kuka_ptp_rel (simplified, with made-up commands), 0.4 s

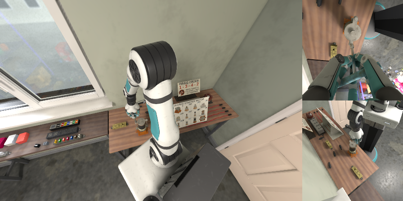R joints 9 13 133 7 40 -127, 417 -34 307, -7 9 -99, -38 92 11, 1, tips 0 -9 146, 12 -4 148, 6 8 147, -3 6 148, -6 -1 148. Torso joints 866. Base. Camera 1 137 1008, 49 -42 -76, -65 -76 0

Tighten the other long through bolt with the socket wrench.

PTP_REL {A1 0.51, A2 0.12, A3 -0.09, A4 0.99, A5 0.02, A6 -15.92}
GRIP(27.2)
SET_little({little_x 1.0, little_y -0.9, little_z -0.9})
